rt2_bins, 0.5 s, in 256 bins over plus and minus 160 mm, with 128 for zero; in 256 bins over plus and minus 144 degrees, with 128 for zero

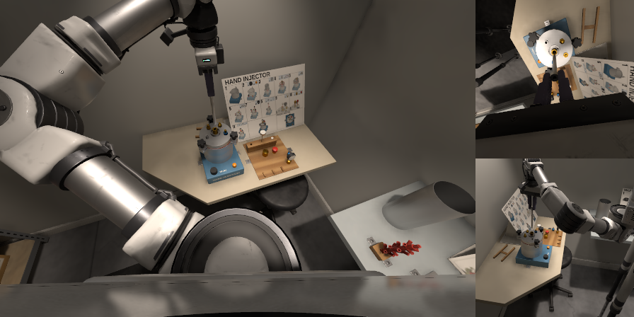R 688 73 351, 0 1 -100, 98 17 0, 13. Base. Head -1 55. Camera 242 -1 624, 57 -1 -82, -2 -100 0

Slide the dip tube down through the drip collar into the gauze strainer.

0 127 131 118 128 128 128 255 128 128 128 128 128
